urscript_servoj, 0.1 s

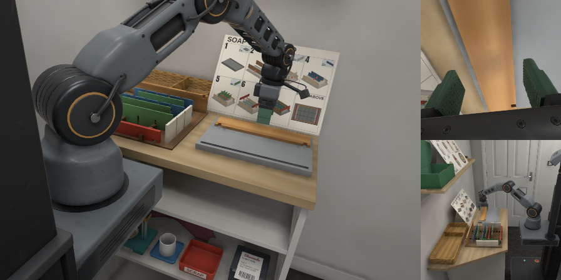R joints 28 48 71 0 61 62, 564 -264 82, 0 0 -100, -100 -1 0, 78. Torso joints 505. Base. Camera -315 -343 415, 86 24 -46, 32 -94 11
servoj([0.4815, 0.8385, 1.2382, -0.0037, 1.0653, 1.0766])
rq_move(42)
set_torso([0.505])
set_base([0.000, 0.000, 0.0000])

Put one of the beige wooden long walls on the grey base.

servoj([0.4812, 0.8469, 1.2474, -0.0036, 1.0476, 1.0768])
set_base([0.000, 0.000, -0.0002])
